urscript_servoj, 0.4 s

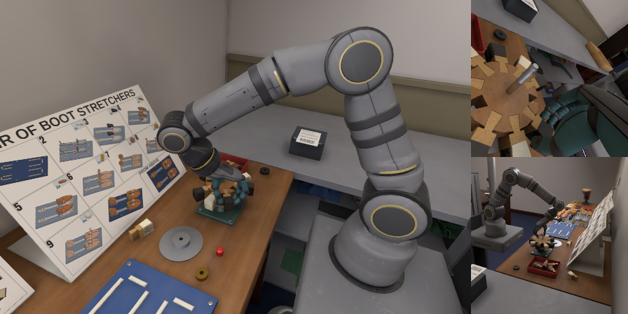R joints 7 24 22 102 -20 93 166, 377 11 87, -2 1 -100, -82 -58 1, 23, tips 13 21 104, 20 57 105, 6 57 106. Torso joints 472. Base. Camera 209 430 486, 30 -80 -53, -92 -38 6
servoj([0.1271, 0.4189, 0.3882, 1.7775, -0.3447, 1.6202, 2.9016])
rq_move(182)
set_thumb([0.013, 0.021, 0.104])
set_index([0.020, 0.057, 0.105])
set_middle([0.006, 0.057, 0.106])
set_torso([0.472])
set_base([0.000, 0.000, 0.0000])

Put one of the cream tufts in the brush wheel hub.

servoj([0.1402, 0.3494, 0.3883, 1.6545, -0.4319, 1.7558, 2.6727])
rq_move(93)
set_thumb([0.013, 0.006, 0.104])
set_index([0.020, 0.073, 0.105])
set_middle([0.006, 0.073, 0.106])
set_base([0.000, 0.000, 0.0002])
